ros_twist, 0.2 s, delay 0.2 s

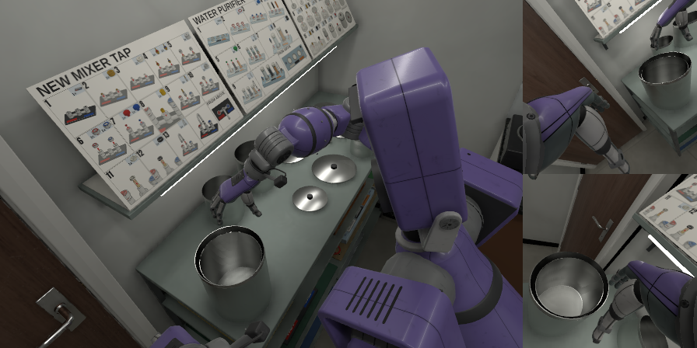R 505 93 238, 3 3 -100, 67 74 5, 86, tips 15 -4 124, 21 96 126, 4 98 126, -12 100 122. L 304 408 301, 0 0 -100, -100 0 0, 96, tips 15 12 123, 21 -106 124, 4 -106 125, -13 -107 122. Base. Camera 65 436 847, 53 -54 -65, -78 -62 -11

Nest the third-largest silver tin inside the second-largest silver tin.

right_twist: {linear: {x: 0.111, y: -0.215, z: -0.036}, angular: {x: 0.16, y: -0.20, z: -0.49}}
right_gripper: {position: 0.083}
right_thumb: {thumb_x: 0.001, thumb_y: 0.010, thumb_z: 0.000}
right_index: {index_x: 0.000, index_y: 0.000, index_z: 0.000}
right_middle: {middle_x: 0.000, middle_y: 0.000, middle_z: 0.000}
right_ring: {ring_x: 0.000, ring_y: 0.000, ring_z: 0.000}
left_twist: {linear: {x: 0.000, y: 0.000, z: 0.000}, angular: {x: 0.00, y: 0.00, z: 0.00}}
left_gripper: {position: 0.096}
left_thumb: {thumb_x: 0.000, thumb_y: 0.000, thumb_z: 0.000}
left_index: {index_x: 0.000, index_y: 0.000, index_z: 0.000}
left_middle: {middle_x: 0.000, middle_y: 0.000, middle_z: 0.000}
left_ring: {ring_x: 0.000, ring_y: 0.000, ring_z: 0.000}
cmd_vel: {linear: {x: 0.000, y: 0.000}, angular: {z: 0.00}}
